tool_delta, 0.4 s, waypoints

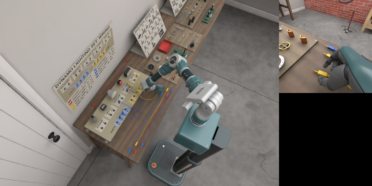R 206 1480 835, 15 84 52, 96 0 -27, 13, tips 15 27 124, 15 67 126, 7 43 74, -10 40 66, -21 39 59. Base. Camera 1482, 2 89 46, 100 -2 0

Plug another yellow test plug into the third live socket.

R493503507500500500499t500500500i500500500m499500499r500500500l501500500 B500500500
